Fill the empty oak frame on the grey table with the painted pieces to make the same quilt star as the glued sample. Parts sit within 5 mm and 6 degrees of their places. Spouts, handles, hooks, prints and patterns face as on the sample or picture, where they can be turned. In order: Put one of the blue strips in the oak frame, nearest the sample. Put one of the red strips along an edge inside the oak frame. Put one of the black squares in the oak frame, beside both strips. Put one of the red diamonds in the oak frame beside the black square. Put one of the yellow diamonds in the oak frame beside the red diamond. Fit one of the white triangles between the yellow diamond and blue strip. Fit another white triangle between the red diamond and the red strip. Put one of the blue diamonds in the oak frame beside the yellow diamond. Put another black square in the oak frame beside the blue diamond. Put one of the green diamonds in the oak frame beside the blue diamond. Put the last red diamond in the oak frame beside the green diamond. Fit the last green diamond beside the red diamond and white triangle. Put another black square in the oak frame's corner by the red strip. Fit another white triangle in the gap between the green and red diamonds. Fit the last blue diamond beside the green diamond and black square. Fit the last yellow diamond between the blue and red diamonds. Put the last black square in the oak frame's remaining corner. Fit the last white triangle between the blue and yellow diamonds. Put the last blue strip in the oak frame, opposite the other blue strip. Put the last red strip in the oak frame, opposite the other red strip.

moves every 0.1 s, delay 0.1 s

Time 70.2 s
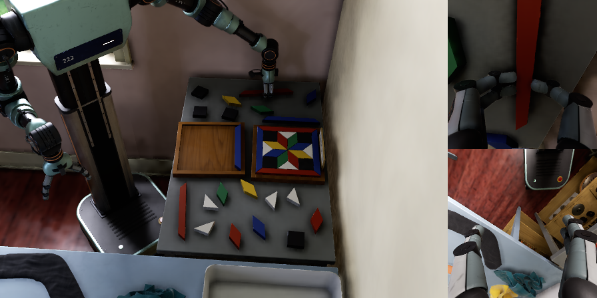C548 R369805482500600500579500561126t500425646i512574647m488574647e319763542 L546845637500600500494500600019t500521629i512484630m488485631e483738635

L499487500
L499476500
L497470496
L492472489
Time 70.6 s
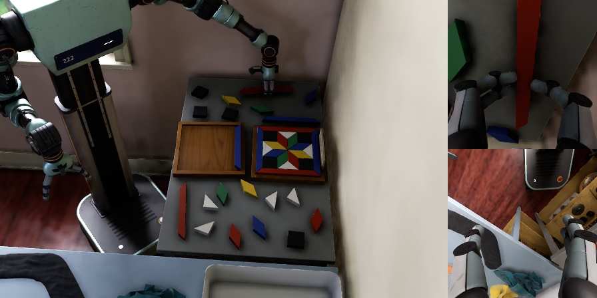C548 R369805482500600500579500561126t500425646i512574647m488574647e319763541 L546838636500600500494500600019t500521629i512485630m488485631e483730642

L485482476500501500500
L478492463
L472496450499501500500
L468496443499501500500
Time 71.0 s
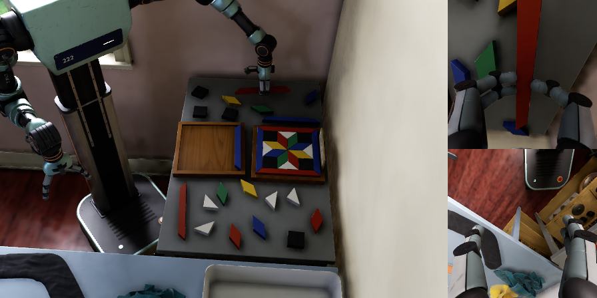C548 R369805482500600500579500561126t500425646i512574647m488574647e319763541 L538833623500600500495500600019t500521629i512485630m488485631e484722648

L465496439
L465497440500501500500
L465498437
L466498438500501500500
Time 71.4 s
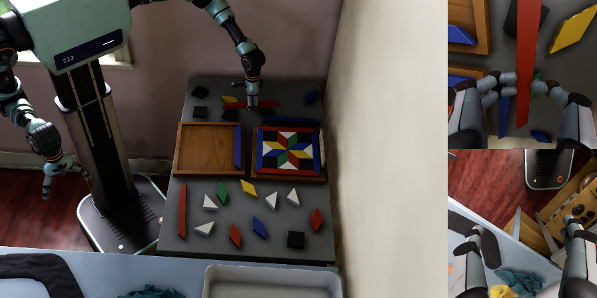C548 R369805482500600500579500561126t500425646i512574647m488574647e319763542 L524832598500600500497500600019t500521629i512485630m488485631e479730647

L466498438499502501500
L466498440
L466499440500501500500
L465500440500501500500
